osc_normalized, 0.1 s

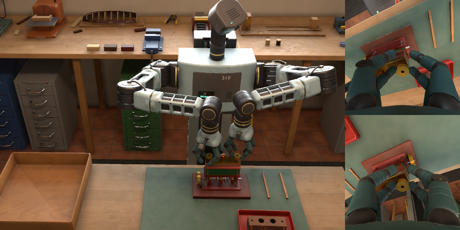R 430 -45 1039, 1 0 -100, -37 -93 0, 18, tips 18 -17 131, 19 17 131, -19 20 131, -19 -20 131. L 395 73 1039, 1 1 -100, 37 93 1, 23, tips 18 20 131, 19 -19 131, -19 -20 131, -19 21 131. Base. Camera 1526 -147 2026, -81 -2 -59, -2 100 0

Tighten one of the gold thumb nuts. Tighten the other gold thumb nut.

[-0.016, -0.016, 0.002, -0.002, -0.001, -0.348, 1.00, 0.000, 0.049, -0.022, 0.000, -0.072, -0.038, 0.000, -0.070, -0.037, 0.000, 0.071, -0.039, 0.018, 0.018, -0.002, 0.001, -0.003, -0.348, 0.74, 0.000, -0.006, 0.000, 0.000, 0.000, 0.000, 0.000, 0.000, 0.000, 0.000, 0.013, 0.001, 0.000, 0.000, 0.000]
